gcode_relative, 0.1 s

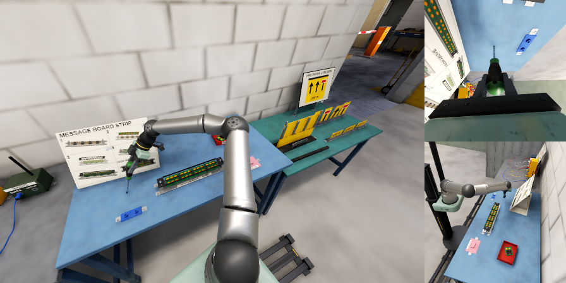R 593 143 159, 1 68 -73, -100 1 0, 32. Base. Camera 1 100 716, 61 -44 -66, -59 -81 0

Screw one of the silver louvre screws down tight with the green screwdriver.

G91 G1 X0.0 Y-0.1 Z0.6 A-4.8 B0.2 C0.0 S29.2
